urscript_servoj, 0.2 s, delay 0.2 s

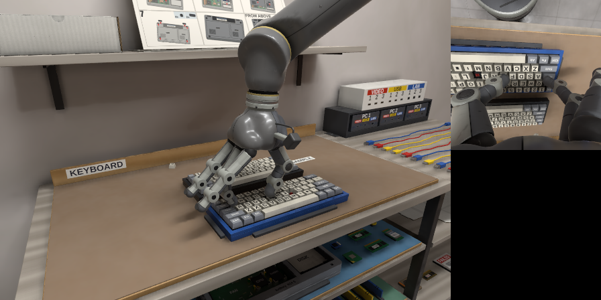R joints 69 42 69 122 -62 58 -56, 502 -80 66, 4 8 -100, 38 92 9, 67, tips 0 -45 171, 30 125 157, 0 46 176, -30 123 158. Torso joints 688. Base. Camera 203 349 352, 61 -71 -35, -76 -65 -2
servoj([1.2096, 0.7246, 1.2014, 2.1216, -1.0782, 1.0051, -0.9859])
rq_move(143)
set_thumb([0.000, -0.045, 0.171])
set_index([0.030, 0.125, 0.157])
set_middle([0.000, 0.046, 0.176])
set_ring([-0.030, 0.123, 0.158])
set_torso([0.688])
set_base([0.000, 0.000, 0.0000])

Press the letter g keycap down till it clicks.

servoj([1.2263, 0.7719, 1.1892, 2.1268, -1.0754, 0.9601, -0.9969])
rq_move(132)
set_thumb([0.000, -0.051, 0.177])
set_index([0.030, 0.126, 0.156])
set_ring([-0.030, 0.126, 0.156])
set_torso([0.686])
set_base([0.000, 0.000, 0.0006])
